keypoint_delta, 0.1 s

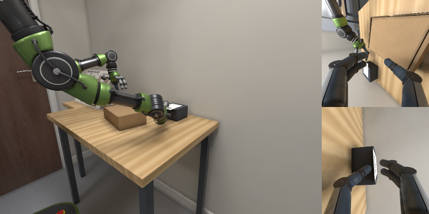R 25 247 822, 22 3 97, 0 -100 3, 19, tips 0 -18 144, 12 18 146, -12 19 146. L -229 160 915, 52 60 -61, -39 80 46, 40, tips 0 29 146, 12 -28 147, -12 -28 146. Base. Camera 325, 0 28 96, 100 0 0

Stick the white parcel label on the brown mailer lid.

R503503520501496500501505499t500502499i500497499m500498499 L499500499501499501501500501t500500500i500500500m500500500 B500500500
